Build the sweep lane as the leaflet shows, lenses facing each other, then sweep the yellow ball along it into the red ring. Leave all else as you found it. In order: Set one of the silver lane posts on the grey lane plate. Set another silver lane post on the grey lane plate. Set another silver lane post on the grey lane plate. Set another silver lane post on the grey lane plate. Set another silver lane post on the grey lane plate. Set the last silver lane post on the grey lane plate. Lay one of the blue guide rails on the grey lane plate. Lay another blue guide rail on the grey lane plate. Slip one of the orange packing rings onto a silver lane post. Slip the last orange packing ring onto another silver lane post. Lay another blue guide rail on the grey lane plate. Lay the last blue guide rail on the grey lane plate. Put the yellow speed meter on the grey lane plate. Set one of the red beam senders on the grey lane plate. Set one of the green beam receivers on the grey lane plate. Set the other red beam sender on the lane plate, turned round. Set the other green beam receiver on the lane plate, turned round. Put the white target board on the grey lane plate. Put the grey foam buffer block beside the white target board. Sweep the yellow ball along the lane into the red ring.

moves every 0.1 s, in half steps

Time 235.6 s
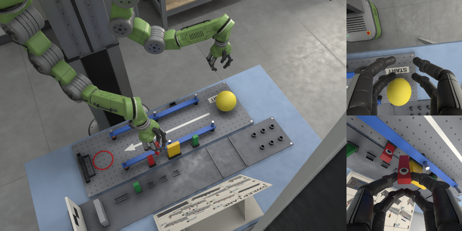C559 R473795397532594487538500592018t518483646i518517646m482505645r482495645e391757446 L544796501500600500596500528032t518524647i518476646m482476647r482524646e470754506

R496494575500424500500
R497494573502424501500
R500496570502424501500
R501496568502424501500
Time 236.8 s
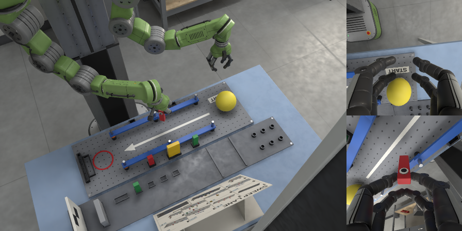C559 R477793443509594533404499528018t518483646i518517646m482505645r482495645e400750451 L544796501500600500596500528032t518524647i518476646m482476647r482524646e470754506

R524502585501426498500
R525508592500428500500
R527520593500434500500
R527532588501444498500
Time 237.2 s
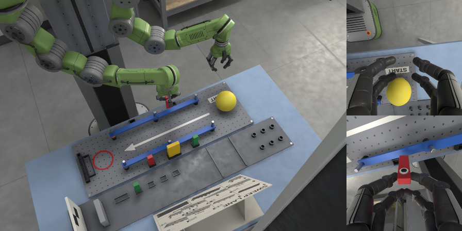C559 R482796462491594533403499475018t518483646i518517646m482505645r482495645e412743456 L544796501500600500596500528032t518524647i518476646m482476647r482524646e470754506

R517540560501464498500
R506542527499482497500
R498526504
R496508498501500498500
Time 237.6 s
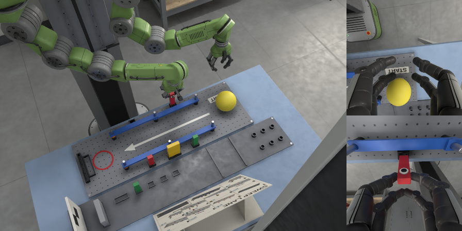C559 R485804471485594531409499458018t518483646i518517646m482505645r482495645e417742460 L544796501500600500596500528032t518524647i518476646m482476647r482524646e470754506

hold
hold
hold
R501502503
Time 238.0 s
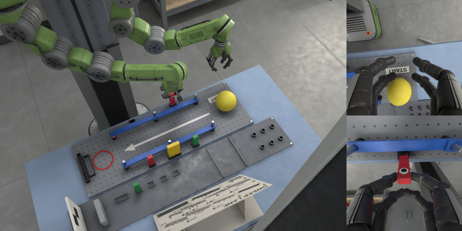C559 R484804470485594531409500458018t518483646i518517646m482505645r482495645e417742460 L544796501500600500596500528032t518524647i518476646m482476647r482524646e470754506

R501506503
R499506502
R497504501
R496504500
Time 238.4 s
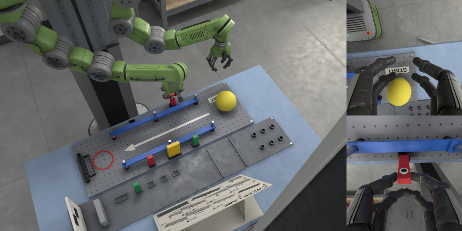C559 R485805470485594531409500458018t518483646i518517646m482505645r482495645e417742460 L544796501500600500596500528032t518524647i518476646m482476647r482524646e470754506

R497506501
R497508501
R497508501
R497508501
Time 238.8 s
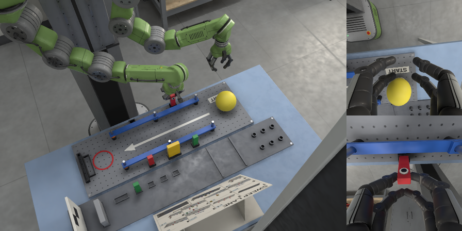C559 R485807470485594531409499458018t518483646i518517646m482505645r482495645e417742460 L544796501500600500596500528032t518524647i518476646m482476647r482524646e470754506

R497510501
R497510501
R497510501
R497508501
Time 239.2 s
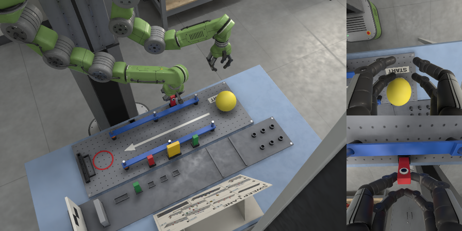C559 R485809470485594531409499458018t518483646i518517646m482505645r482495645e418743460 L544796501500600500596500528032t518524647i518476646m482476647r482524646e470754506

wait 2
Rt500517493i500474488m500477487r500523487
Rt500507498i500490497m500490496r500509496 L497498501
Rt500499500i500500501m500501500r500499500
Rt500499500i500501500
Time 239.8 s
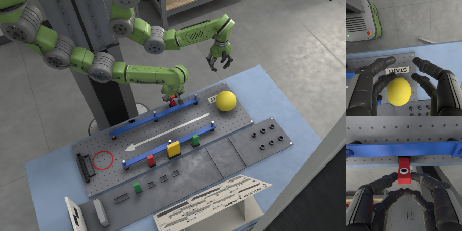C559 R485810470485594531409500459021t518482646i518519647m482506646r482493646e418743460 L544796501500600500596500528032t518524647i518476646m482476647r482524646e470754506

Rt500498500i500501500m500502500r500499500
Ri500502499m500502499r500499499
Rt500495500i500505500m500506500r500494500
Rt500492500i500508500m500514501r500485501
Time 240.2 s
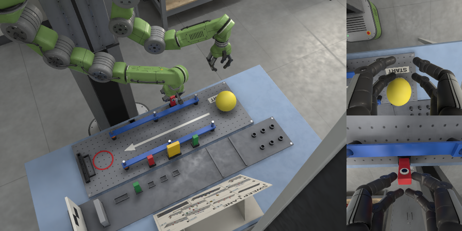C559 R485810470485594531409500458028t518478646i518522646m482511646r482490646e418743460 L544796501500600500596500528032t518524647i518476646m482476647r482524646e470754506

Rt500494500i500506500m500514501r500485501
Rt500499500i500502500m500511501
Rt500502500i500498500
hold
Rm500501500
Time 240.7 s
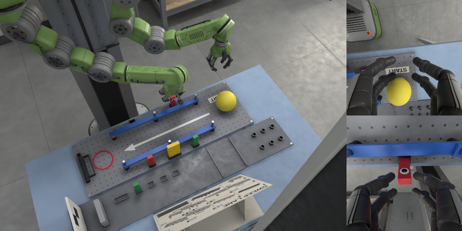C559 R485810470485594531409500458034t518475646i518525646m482523647r482477646e418743460 L544796501500600500596500528032t518524647i518476646m482476647r482524646e470754506

hold
hold
R497474501m500501500r500499500
R495450496
R489446480
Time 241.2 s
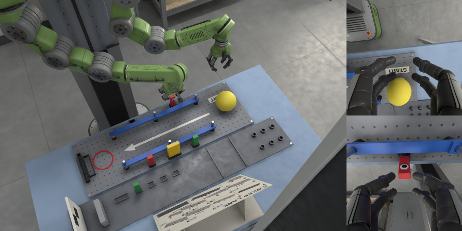C559 R485805470486594531409500459032t518476646i518524646m482524647r482476646e417742460 L544796501500600500596500528032t518524647i518476646m482476647r482524646e470754506

R481456459498500499500
R469470427495500498500
R459480399493500497500
R452488385492500499500
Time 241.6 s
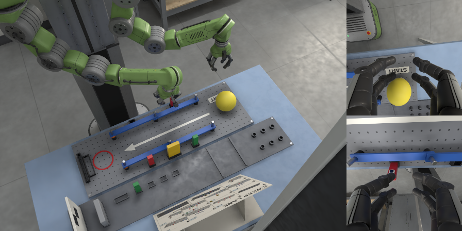C559 R479798455488595528409501459032t518476646i518524646m482525647r482476646e411742455 L544796501500600500596500528032t518524647i518476646m482476647r482524646e470754506

R451494382490500498500
R451498382488500497500
R451500382486500496500
R452500381486498496500
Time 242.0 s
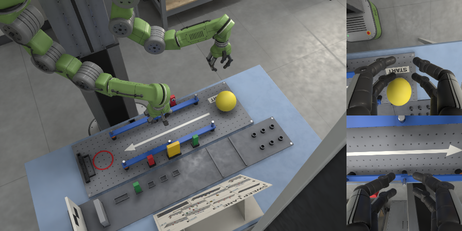C559 R471797433491597522409501459032t518476646i518524646m482525647r482476646e404743447 L544796501500600500596500528032t518524647i518476646m482476647r482524646e470754506

R452500381485498495500
R452500381485500494500
R449500382485500494500
R449500382486500496500
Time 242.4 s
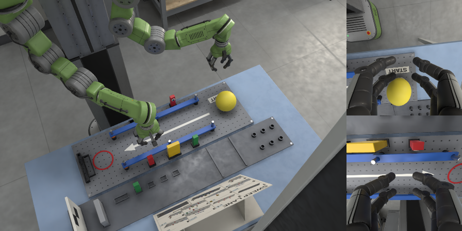C559 R460798404496599512409501459032t518476646i518524646m482525647r482476646e399743440 L544796501500600500596500528032t518524647i518476646m482476647r482524646e470754506

R451500382486500496500
R452502381487500494500
R453506383489500495500
R456514391491500496500
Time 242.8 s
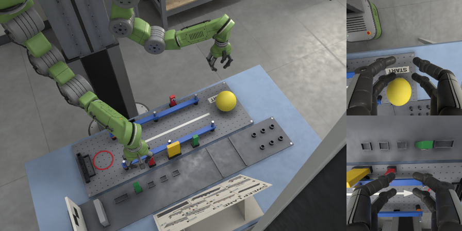C559 R451799378499600504409501459032t518476646i518524646m482525647r482476646e396741430 L544796501500600500596500528032t518524647i518476646m482476647r482524646e470754506

R460522406492500499500
R475532439494500499500
R488534473
R496522494496500498500
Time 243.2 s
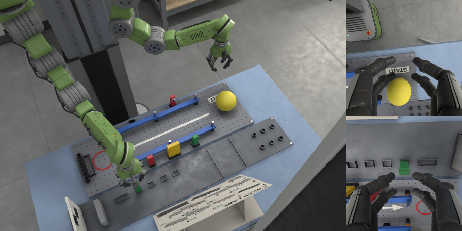C559 R445804364499600502409500459032t518476646i518524646m482525647r482476646e396740423 L544796501500600500596500528032t518524647i518476646m482476647r482524646e470754506

R497506501
hold
hold
R498514499
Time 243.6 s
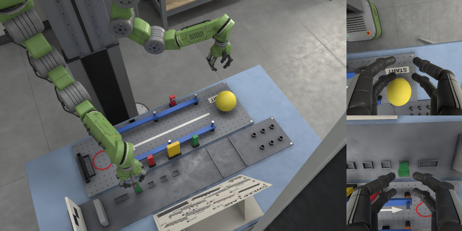C559 R445806364500600500409500459032t518476646i518524646m482525647r482476646e396741423 L544796501500600500596500528032t518524647i518476646m482476647r482524646e470754506

R498526499
R497530501
R498526504
R498516504
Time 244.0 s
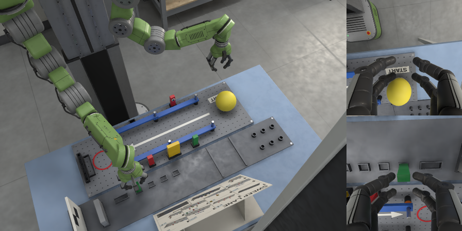C559 R445812364500600500409500459032t518476646i518524646m482525647r482476646e396742423 L544796501500600500596500528032t518524647i518476646m482476647r482524646e470754506

hold
hold
Rt500502500i500498500m500497500r500502500
Rt500505500i500496500m500494500r500505500
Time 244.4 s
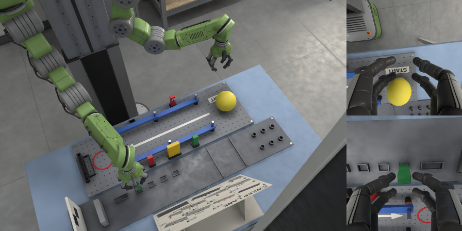C559 R446813364500600500409500459030t518477646i518523646m482523647r482476646e396742423 L544796501500600500596500528032t518524647i518476646m482476647r482524646e470754506

Ri500496500
Rt500505500i500496500m500494500r500505500
Rt500505500i500496500m500494500r500505500
Ri500496500m500494500r500505500
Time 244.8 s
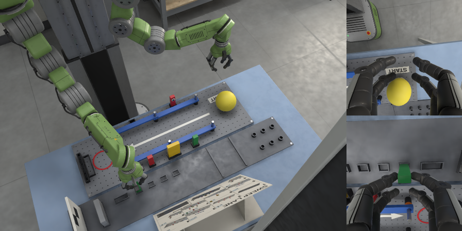C559 R446813364500600500409500459022t518482647i518520647m482516647r482483646e396742423 L544796501500600500596500528032t518524647i518476646m482476647r482524646e470754506

Rt500499500i500501500m500494500r500505500
Rm500494500r500505500
Rm500494500r500505500
Rm500494500r500505500
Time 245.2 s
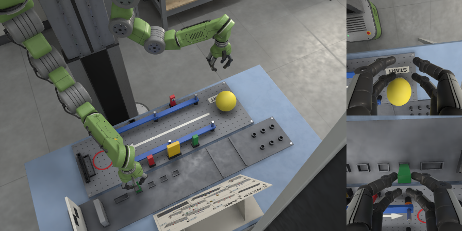C559 R446813364500600500409500459024t518481647i518521647m482509647r482488647e396742423 L544796501500600500596500528032t518524647i518476646m482476647r482524646e470754506

Rm500494500r500505500
Rr500505500
Rr500505500
Rt500505498i500493498m500493496r500506497
Rt500514495i500481493m500480489r500518490
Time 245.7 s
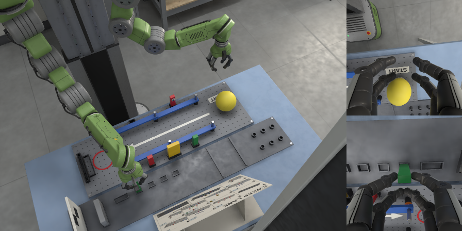C559 R446813364500600500409500459022t518482646i518520646m482506647r482493647e396742423 L544796501500600500596500528032t518524647i518476646m482476647r482524646e470754506

Rt500501500i500499500m500497499r500502499
Rt500508497i500488496m500486493r500514494
Rt500516493i500476489m500475485r500525486
Rt500522490i500469484m500468479r500532480
